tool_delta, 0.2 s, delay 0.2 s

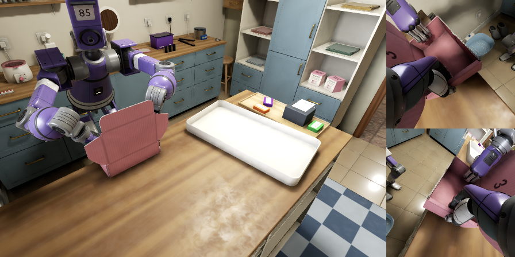R -349 630 646, -13 99 -11, 79 17 59, 6, tips 16 37 124, 21 57 125, 4 58 125, -12 59 121. L -165 643 776, 28 94 21, 74 -35 57, 7, tips 15 -37 124, 20 -59 124, 5 -59 125, -13 -58 122. Base. Camera 685, 2 60 80, 100 -3 0

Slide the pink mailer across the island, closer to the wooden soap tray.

R500500500500500500494t502513495i499494497m500495498r500499499 L500500501500500500493t500491497i501505498m500504498r500501499 B524528499
